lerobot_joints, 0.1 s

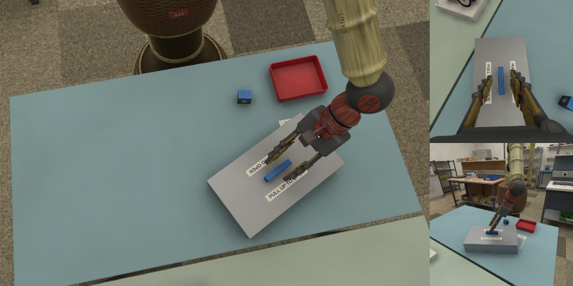R joints -21 47 22 65 -39 54 -63, 752 131 132, 18 -48 -86, -94 -35 0, 45. Torso joints 304. Camera 873 -80 914, -27 8 -96, 28 96 1
{"j1.pos": -21.4, "j2.pos": 47.0, "j3.pos": 21.7, "j4.pos": 64.9, "j5.pos": -39.3, "j6.pos": 53.8, "j7.pos": -62.9, "grip.pos": 34, "t1.pos": 304.5}

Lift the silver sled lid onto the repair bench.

{"j1.pos": -21.5, "j2.pos": 48.3, "j3.pos": 22.4, "j4.pos": 64.4, "j5.pos": -40.4, "j6.pos": 52.5, "j7.pos": -61.3, "grip.pos": 22, "t1.pos": 304.5}
